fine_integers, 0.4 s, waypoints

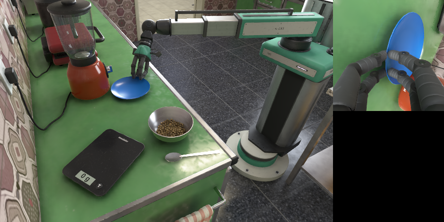R 838 -276 24, 55 44 -70, 55 43 71, 0, tips 18 -6 146, 18 7 146, -18 6 146, -18 -8 146. Camera 1241 569 598, -42 -63 -65, -83 56 0
83777,-27648,2409,11472,23651,9908,0,1840,-612,14606,1842,683,14614,-1842,559,14566,-1842,-797,14640

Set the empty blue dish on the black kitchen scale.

83745,-27139,3347,11389,23196,10437,0,1840,1437,13352,1842,-2346,12674,-1842,-2270,12725,-1842,2508,12521
